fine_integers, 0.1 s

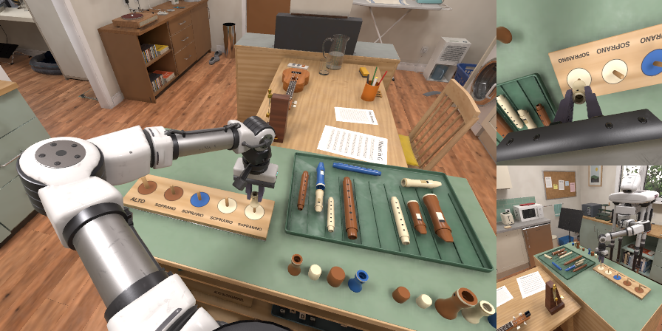R 710 6 99, 0 0 -100, 22 98 0, 21. Base. Camera 252 4 656, 72 3 -69, 5 -100 0
70982,557,9945,-3470,-31203,-62,2142,0,0,0

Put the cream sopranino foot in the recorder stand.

70982,557,9145,-3468,-31198,-55,0,-1,1,0
